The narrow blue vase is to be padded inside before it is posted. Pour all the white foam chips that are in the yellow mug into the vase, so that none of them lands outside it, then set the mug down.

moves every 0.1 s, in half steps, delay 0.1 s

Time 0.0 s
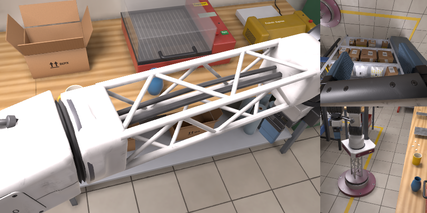C551 R573623337501600503585498553094e432574266

hold
R491504506498496500500
R474510514496488499500
R456520524491478498500
R439528532487468497500
R430532538485464497500
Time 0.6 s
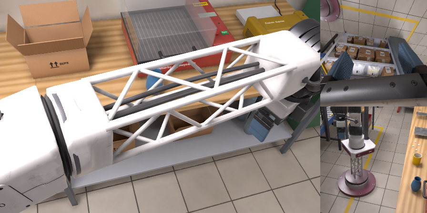C551 R564627342502600497575500566094e427572266

R427528540485464499500
R429532540485464499500
R430532538485464499500
R432532535485462499500
R432530537485462499500
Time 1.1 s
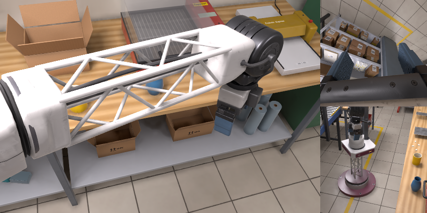C551 R545635352507599485549510587094e416569266

R434528537485464499500
R434528537486464501500
R436530536486464501500
R436532536484464501500
R436528534485464499500
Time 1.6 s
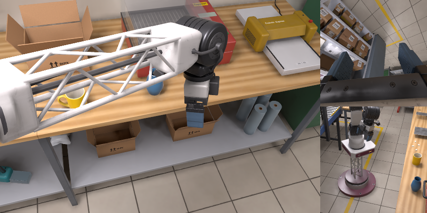C551 R527643361515596475517523596094e409568267

R438528534485464499500
R440528535484464501500
R440530535484464501500
R440528533484464501500
R442528533484464501500
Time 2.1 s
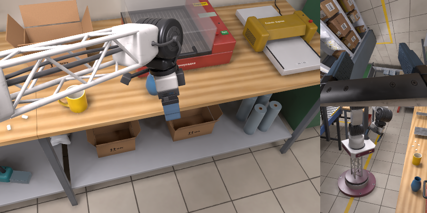C551 R510651370525591468485537592094e403568268

R444528533484466501500
R442528533482466502500
R444528533482464502500
R446526532482464500500
R446526532482466500500
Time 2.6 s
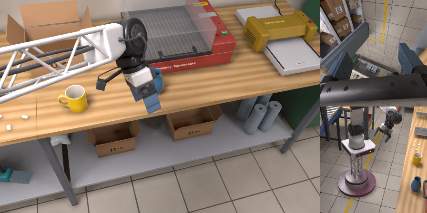C551 R495658379536585463457551575094e399568270

R446526532482466502500
R446526532482466502500
R446526532482466502500
R448528532482466502500
R449526531482466500500
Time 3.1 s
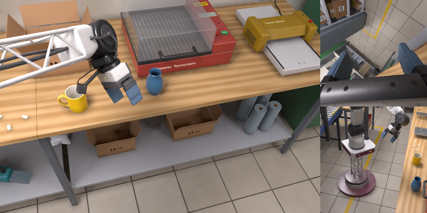C551 R480665387548579462437561548094e396568273

R449526531480466500500
R449526529480466500500
R449526529480466500500
R451524529480466500500
R451524531478468501500
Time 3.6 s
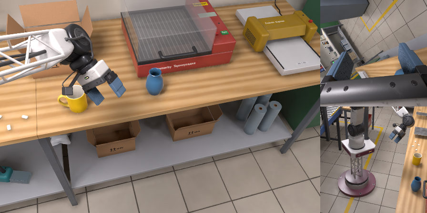C551 R467672395560572465427567513094e393569278

R451524531477468499500
R453526531479468498500
R453526529479468498500
R453526529477468499500
R453526531477468499500
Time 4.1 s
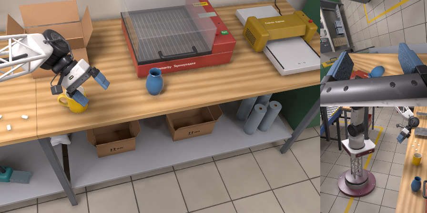C551 R454679403571564470430567477094e390571284

R453524531477468497500
R455524528477468497500
R457524528477468497500
R455524528477468497500
R455524528476470495500
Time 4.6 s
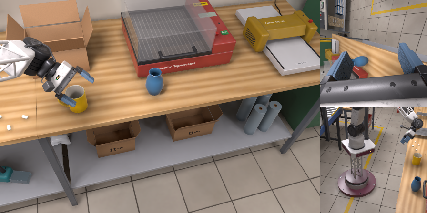C551 R441685410581556480444561444094e386573289

R457524528474470495500
R457524528474470495500
R459524527476470495500
R459524527476470493500
R459522527476470493500
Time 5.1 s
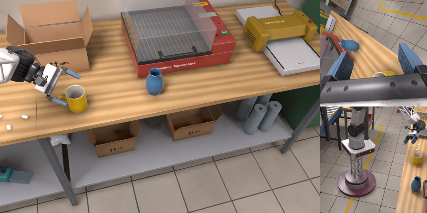C551 R430692417588547492467547418094e382575296

R457522530476470493500
R459522527476470491500
R461524527476470491500
R460524525476472491500
R460524525475472489500
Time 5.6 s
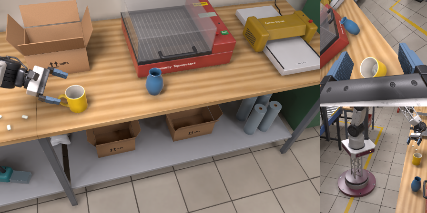C551 R418698425592540506495528404094e378577302

R461522527475472489500
R461522527475472489500e483504526
R460522525475472487500
R468520521477474489500
R475514518484480491500
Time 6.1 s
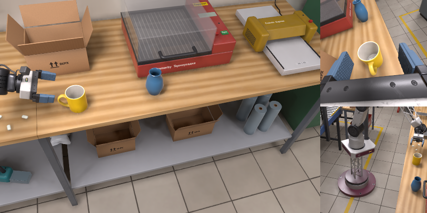C551 R408703431592532522521504402094e373579308

R486510509490490494500
hold
R500500500500498500500
hold
R500500500500500500460
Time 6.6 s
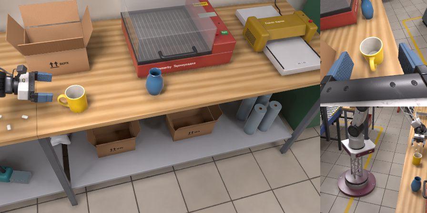C551 R406705432592531525527500404094e373580309

R501508504500502500460
R500518510500504500460
R502534518500504500500
R505550523500504500500
R507562521500504500467
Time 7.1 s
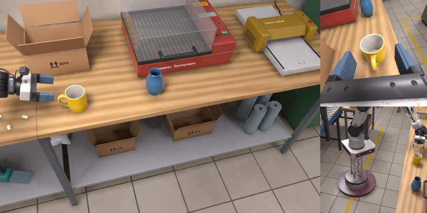C551 R406711436592531522524500403066e372584316

R505568513
R503560505
R504550501
R506538501
R507532503
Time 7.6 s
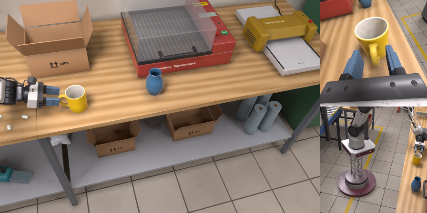C551 R408726437593531521523500403047e372590327

R507522503
R506514501
hold
hold
R500500500500500502460
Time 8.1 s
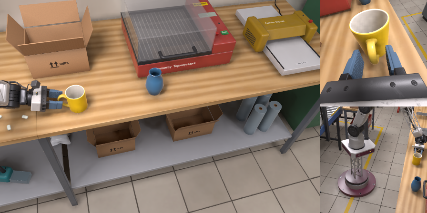C551 R409730438593531521523500403047e372592330

R500500500500500500460
R500500500500500500460
hold
R500500500500500500460
R500500500500500500472
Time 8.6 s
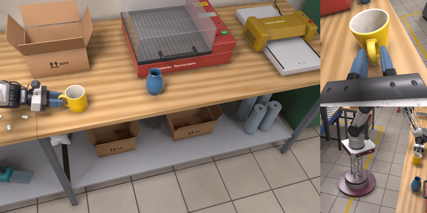C551 R409730438593531521523500403014e372592330

hold
hold
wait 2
R500478500
R502452502
R519426502498496498500
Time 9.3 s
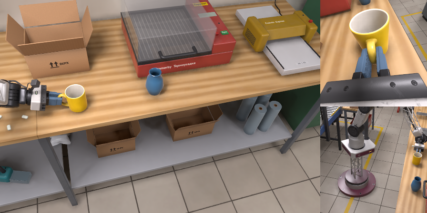C551 R409725438592532521523500403014e372590326

R541416499493490495500
R567422500489486494500
R588438501484482493500
R599452503480480492500
R603460502479478490500
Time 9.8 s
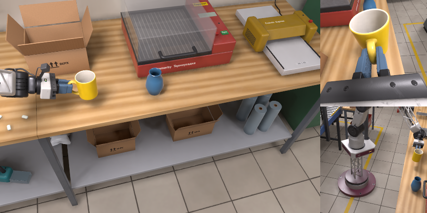C551 R428707439590531530536487408014e381582312

R605468504479478488500
R608474505479478488500
R608480505477480487500
R608482505476478485500
R608484505475478481500
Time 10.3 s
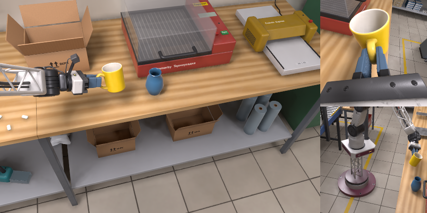C551 R456701441586529542551464422014e393579307

R606486508473480479500
R600488509473482479500
R596486510475482479500
R592486511477482476500
R588488512476482474500
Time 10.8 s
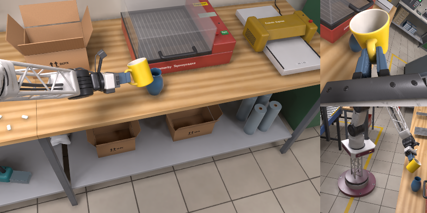C551 R483697444582524551554438443014e404581307

R583490513476482474500
R579490514476484474500
R572492513478486474500
R562494511480488476500
R543496509486490483500
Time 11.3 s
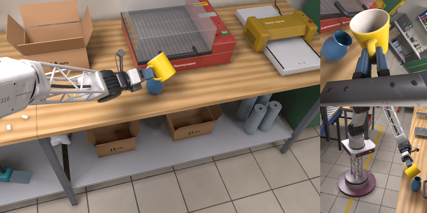C551 R503694448579517558544417466014e413584310

R528496504493494487500
hold
R502500502500500498500
hold
hold
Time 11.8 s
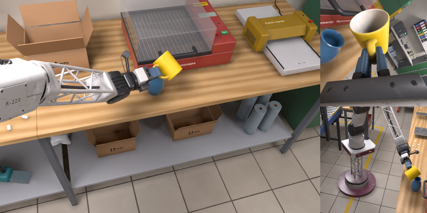C551 R506694449578516560540414470014e415585311

R503504497496500493500
R507508496491500486500
R509514496485500477500
R507516496482500471500
R503516497480500472500
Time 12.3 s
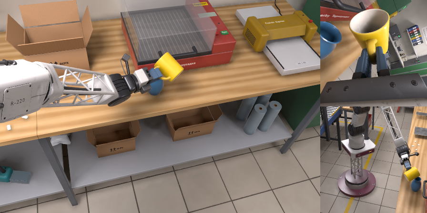C551 R508697448580510559527406480014e417587314

R500512500480500474500
R497508503482500475500
R495508505485500477500
R493506506485500479500
R493506506486500481500
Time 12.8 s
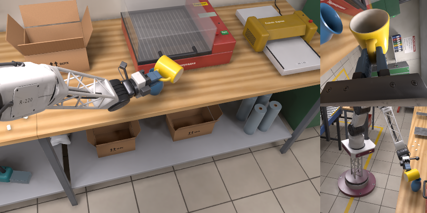C551 R507700448582502558505400496014e418590318

R493504506488500482500
R493504508488500484500
R493502506490500484500
R493500504491500486500
R495500503491500488500
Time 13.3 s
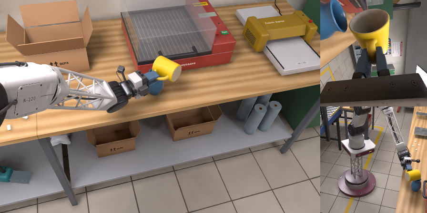C551 R505701450582496558491401507014e418591321

R497498503494500489500
R497498503494500489500
R497498503494500489500
R497498503494500489500
R497498503493500487500
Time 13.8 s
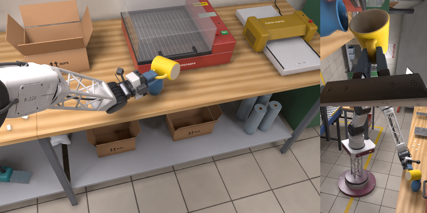C551 R504701451581493558481403514014e418592322

R497498505493500487500
R497498505494500489500
R495496503492500490500
R495496503492500490500
R495498503494500489500
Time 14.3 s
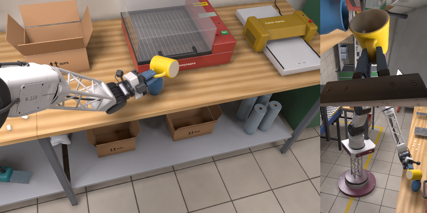C551 R503700452580489559472406521014e418593323

R495498503494500489500
R495498505494500489500
R495496505494500489500
R495498503493500487500
R495498503493500487500
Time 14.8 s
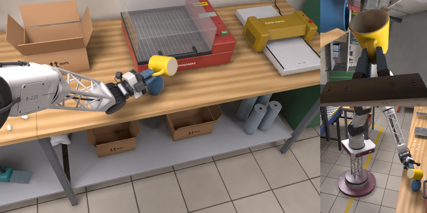C551 R501700453579485560463411527014e418593324

R495498505494500489500
R495496505494500489500
R495498505492500490500
R495498505492500490500
R495496505493500487500
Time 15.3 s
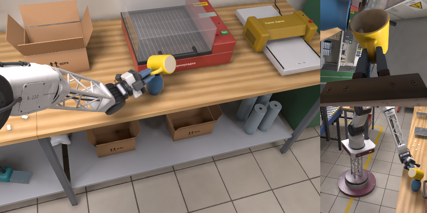C551 R500699454577483561455417534014e418594325

R493498504493500487500
R493498504493500487500
R493498506491500488500
R493498506491500486500
R493498506490500484500e502498510
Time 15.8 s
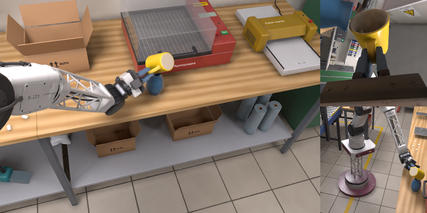C551 R498699455575479563446426540014e418595326

R493498508488500484500
R491500508488502484500
R493498506491502486500
R495500503494500489500
hold
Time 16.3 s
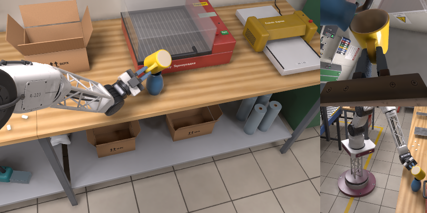C551 R496699457573476564437438547014e419595328

hold
hold
R504498499505500505500
R507498496511500512500
R510496492518500519500
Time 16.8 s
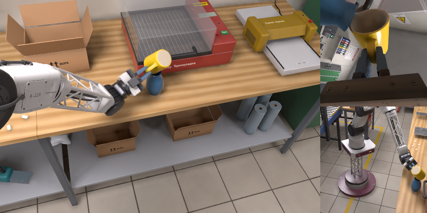C551 R497699456573477564440434545014e419595328

R514496487522500526500
R517494486525500529500
R517494486525500529500
R518496488525500529500
R517496486525500529500
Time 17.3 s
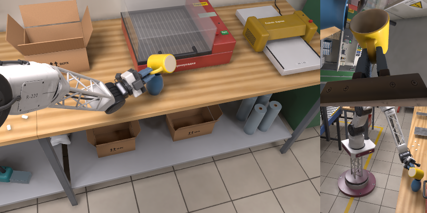C551 R501698453579485560462412529014e418593324

R517496486524498527500
R517494486524498527500
R521492485525500529500
R523490483525500529500
R523490483525500529500
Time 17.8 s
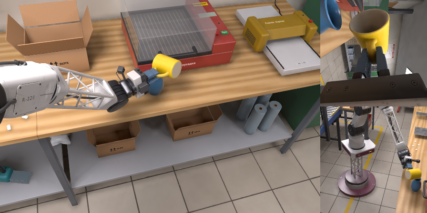C551 R507697449581495558489401508014e418590319

R521488483524500527500
R523486483524500527500
R523488483525500529500
R517496486525500529500
R510504488523500530500
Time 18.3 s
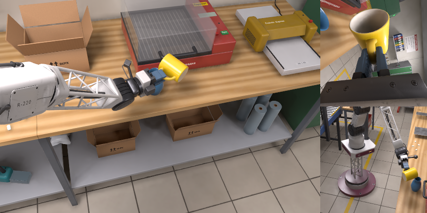C551 R512695445581506558517402486014e418586313

R500510490522502528500
R486512491524504527500
R467516491526506527500
R451518490526510527500
R437520491524512526500
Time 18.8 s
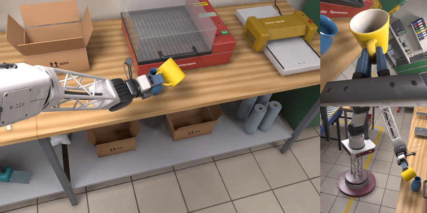C551 R507699442581516557542416465014e415585310

R425520492524514526500
R412520492525516523500
R406522492525518521500
R398522493525520521500
R394520494525520521500
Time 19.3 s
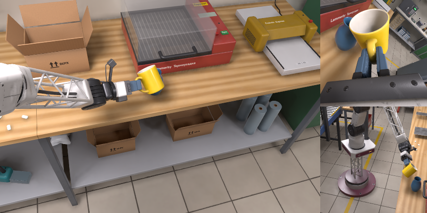C551 R483705439584524548551438441014e405583310

R393520497527520519500
R391522497528520516500
R389522499528520514500
R389522499528520514500
R392520501525520513500
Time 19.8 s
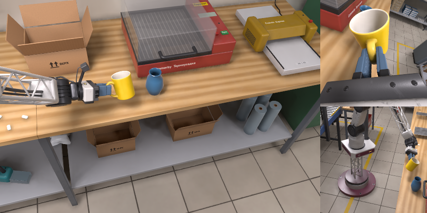C551 R454711438588528538546464419014e392583313

R390518501525520511500e456500522
R390518501524520509500
R390518503526520509500
R391520505526520507500
R393524507524520505500
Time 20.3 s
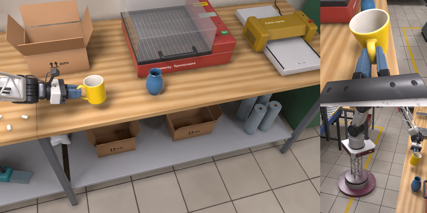C551 R425716437591530528532489406014e380585318

R407536506519516504500
R429550505515512503500
R460552505508508500500
R488544503
R498528500
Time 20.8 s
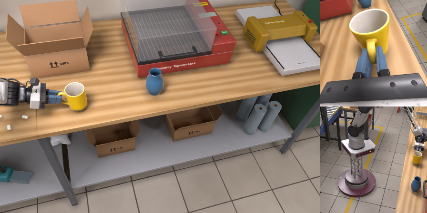C551 R409727438593530521523500403014e372591328

R500518500
hold
hold
hold
R502502500500500502533
hold
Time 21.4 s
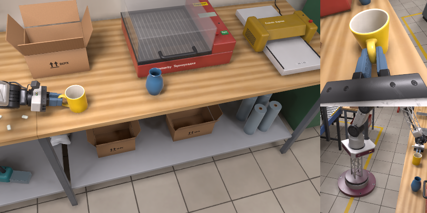C551 R409730438593530522523500403014e372592330

hold
R500502500
hold
hold
hold
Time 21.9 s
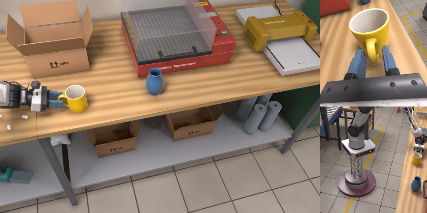C551 R409730438593531522523500403047e372592330

hold
R498494498500500500540
R493486497500500500540
R489468498500500500533
R489444498
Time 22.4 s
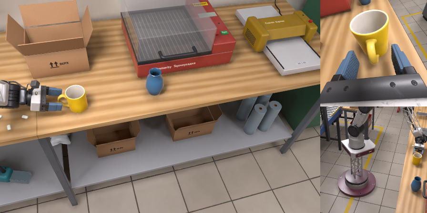C551 R408728437593531522523500403082e372591327

R496422499
R502406500
R509404502
R513408503
R515426503
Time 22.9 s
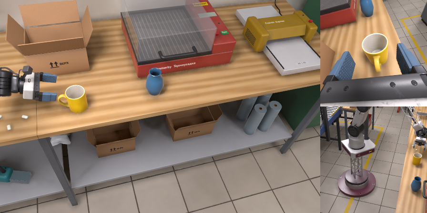C551 R408706438593531522523500403094e373582312

R513450501
R509476502
R502490502
hold
hold
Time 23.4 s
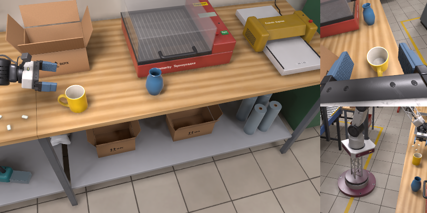C551 R411696438593531522523500403094e374580308

hold
hold
hold
hold
hold
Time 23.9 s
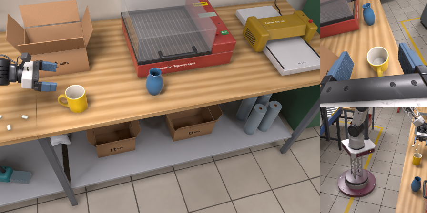C551 R411696438593531522523500403094e374580308

hold
hold
hold
hold
hold
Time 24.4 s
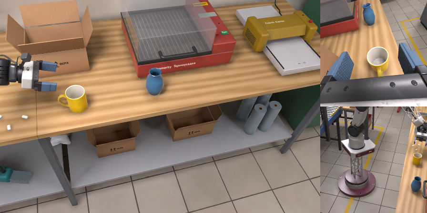C551 R411696438593531522523500403094e374580308

done
